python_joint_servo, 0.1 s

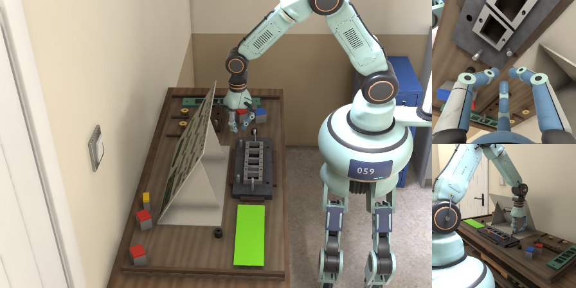R joints 87 26 111 11 42 -14, 14 -463 97, 1 -1 -100, 15 -99 1, 20, tips 0 -18 147, 16 9 147, -16 9 147. Torso joints 287. Base. Camera 1689 -372 1165, -82 -8 -56, -8 100 -3
arm.servo_j([1.519, 0.460, 1.943, 0.198, 0.730, -0.241])
arm.gripper.move(0.020)
arm.move_thumb(0.000, -0.018, 0.147)
arm.move_index(0.016, 0.009, 0.147)
arm.move_middle(-0.016, 0.009, 0.147)
torso.move(0.287)
base.move(0.000, 0.000, 0.000)

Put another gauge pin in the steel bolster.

arm.servo_j([1.616, 0.509, 1.884, 0.183, 0.756, -0.143])
